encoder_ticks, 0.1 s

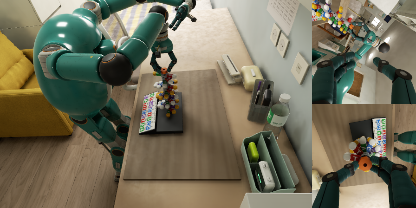R joints 99 56 -68 107 102 -95 -101, 423 -117 1049, 0 0 -100, -99 10 0, 23, tips 0 -19 146, 12 21 147, -12 20 147. L joints 85 64 -79 71 7 86 -70, 478 132 1146, -35 -94 0, 47 -17 87, 40, tips 0 29 145, 12 -28 147, -12 -28 146. Torso joints 478. Base. Camera 498 -885 1588, -13 71 -69, 99 6 -13
3170,2683,1279,3264,3205,966,903,23,0,-19,146,12,21,147,-12,20,147,3014,2771,1144,2850,2127,3026,1247,40,0,29,145,12,-28,147,-12,-28,146,478,0,0,2048

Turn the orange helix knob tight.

3173,2685,1274,3264,3207,970,1037,7,0,-11,142,12,14,145,-12,13,144,3014,2771,1144,2850,2127,3026,1247,40,0,29,145,12,-28,147,-12,-28,146,478,0,0,2048
